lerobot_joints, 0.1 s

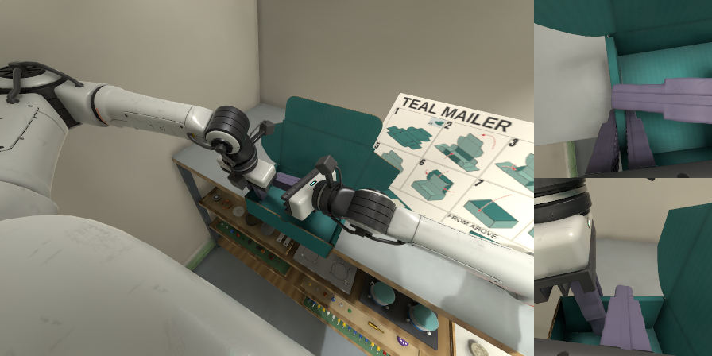R joints 71 20 -90 107 -142 24 36, 439 199 884, 28 90 -35, 96 -29 1, 0. L joints 100 59 -104 130 -105 76 69, 416 213 822, 30 -3 -95, -10 -100 0, 9. Torso joints 255. Base. Head 28 46. Camera 139 37 1226, 61 33 -72, 48 -88 0
{"right_j1.pos": 71.5, "right_j2.pos": 20.2, "right_j3.pos": -89.8, "right_j4.pos": 106.8, "right_j5.pos": -142.2, "right_j6.pos": 23.8, "right_j7.pos": 36.1, "right_grip.pos": 0, "left_j1.pos": 100.3, "left_j2.pos": 58.6, "left_j3.pos": -104.1, "left_j4.pos": 130.4, "left_j5.pos": -105.4, "left_j6.pos": 75.8, "left_j7.pos": 68.7, "left_grip.pos": 7, "t1.pos": 255.1, "forward.pos": 0.0, "left.pos": 0.0, "turn_left.pos": 0.0, "pan.pos": 28.5, "tilt.pos": 45.9}

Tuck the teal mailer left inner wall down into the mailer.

{"right_j1.pos": 73.7, "right_j2.pos": 19.7, "right_j3.pos": -90.2, "right_j4.pos": 106.9, "right_j5.pos": -139.4, "right_j6.pos": 25.6, "right_j7.pos": 36.1, "right_grip.pos": 1, "left_j1.pos": 100.3, "left_j2.pos": 58.4, "left_j3.pos": -104.1, "left_j4.pos": 130.4, "left_j5.pos": -105.4, "left_j6.pos": 75.9, "left_j7.pos": 68.9, "left_grip.pos": 6, "t1.pos": 254.2, "forward.pos": 0.0, "left.pos": 0.0, "turn_left.pos": 0.0, "pan.pos": 28.5, "tilt.pos": 45.9}
